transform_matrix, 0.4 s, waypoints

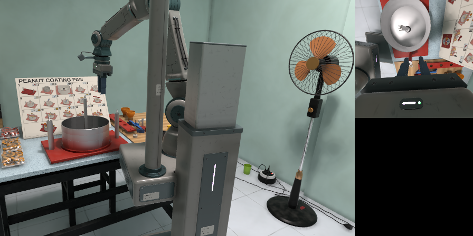R 397 264 250, 0 2 -100, 97 25 0, 27. Base. Camera -785 360 489, 89 -36 -29, -35 -93 7
matrix: -0.253 0.967 -0.005 0.397 0.967 0.253 0.022 0.264 0.022 0.001 -1.000 0.250; gripper: 0.027
base: 0.000 0.000 0.000

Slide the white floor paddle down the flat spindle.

matrix: -0.252 0.968 -0.016 0.454 0.966 0.252 0.053 0.171 0.056 -0.002 -0.998 0.207; gripper: 0.031
